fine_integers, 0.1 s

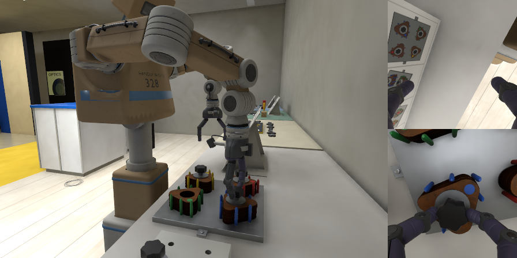R 432 -241 88, 0 0 -100, 28 96 0, 31, tips 0 -24 145, 0 24 146. L 277 184 136, 0 0 -100, -92 -40 0, 102, tips 0 60 146, 0 -59 147. Base. Camera 484 -810 352, -28 94 -17, 96 29 0
43240,-24143,8786,4480,31065,-27,3134,0,-2427,14541,0,2367,14592,27703,18384,13560,26249,-17223,8,10202,0,5950,14612,0,-5912,14671,0,0,0

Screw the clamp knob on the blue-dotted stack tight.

43229,-24042,8824,8497,30216,108,1653,0,-177,13619,0,-801,13198,27700,18378,13560,26243,-17219,18,10206,0,5996,14615,0,-5995,14656,4,0,-1
